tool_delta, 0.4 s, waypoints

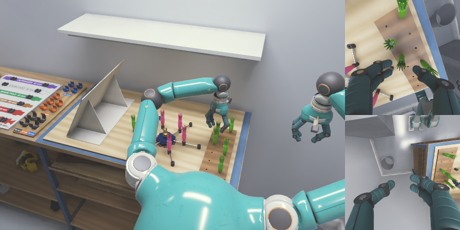R 459 646 724, 6 99 15, -92 -1 38, 31, tips 0 -25 145, 12 24 147, -12 23 147. L 205 837 1010, 0 100 0, 66 0 -75, 43, tips 0 30 145, 12 -29 146, -12 -29 147. Base. Camera 975, 0 60 80, 100 0 0

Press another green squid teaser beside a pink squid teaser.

R500500500500500500499t500501500i500500500m500500500 L499501546500500500486t500492500i500507500m500508500 B500500500
